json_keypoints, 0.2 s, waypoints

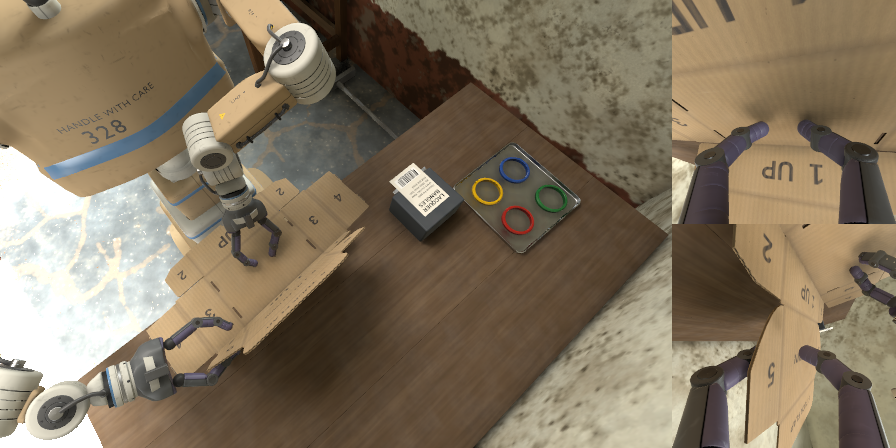R 535 -121 956, 20 85 -49, -88 37 28, 29, tips 0 -23 146, 0 23 147. L 406 16 842, 52 -20 -83, 13 98 -16, 28, tips 0 22 146, 0 -23 146. Base. Camera 691 25 1585, -30 21 -93, 65 76 -3
{"right": {"points": [510.4, -223.2, 1014.1, 556.4, -130.3, 948.8, 513.1, -112.0, 962.7], "thumb": [0.0, -22.6, 146.2], "index": [0.0, 23.0, 147.1]}, "left": {"points": [343.2, 39.8, 941.6, 408.7, 39.2, 838.1, 402.6, -8.2, 845.9], "thumb": [0.0, 22.0, 145.6], "index": [0.0, -23.1, 146.4]}, "base": [0.0, 0.0, 0.000]}

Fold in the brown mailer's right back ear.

{"right": {"points": [530.6, -222.7, 996.6, 580.8, -135.3, 927.0, 544.8, -110.6, 949.2], "thumb": [0.0, -23.2, 145.7], "index": [0.0, 23.3, 146.4]}, "left": {"points": [344.7, 41.2, 933.2, 409.9, 45.4, 827.9, 402.1, -14.4, 838.6], "thumb": [0.0, 34.1, 149.3], "index": [0.0, -22.5, 146.7]}}
